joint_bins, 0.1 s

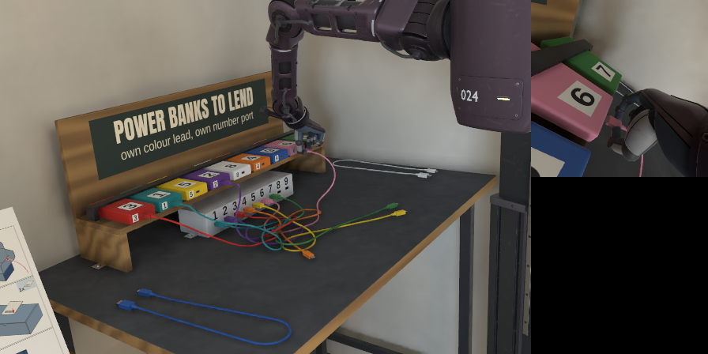R joints -53 113 -58 79 -43 26 -50, 6 -668 933, -3 -10 -99, -96 -26 6, 1, tips 15 28 90, 20 46 91, 6 38 53, -9 36 47, -18 35 42. Torso joints 753. Base. Camera 836 576 1322, -47 -84 -29, -86 51 -9

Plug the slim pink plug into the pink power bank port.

122 132 128 136 112 112 156 0 128 130 126 128 126 126 128 128 128 128 128 128 128 128 128 127 128 128 128
